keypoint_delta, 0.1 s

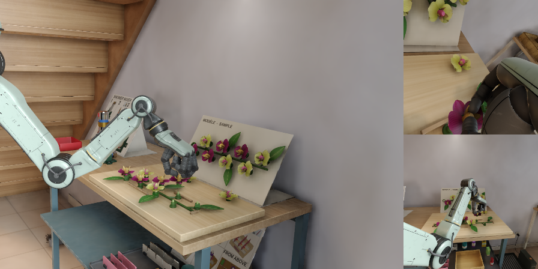R -55 386 1203, 0 100 0, 96 0 -27, 1, tips 22 41 129, 25 67 131, 8 54 76, -13 52 67. Camera 481, 1 19 98, 100 -5 0

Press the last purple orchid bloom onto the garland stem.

R499512501504500498495500501t500507497i501494497m500500500r500500500
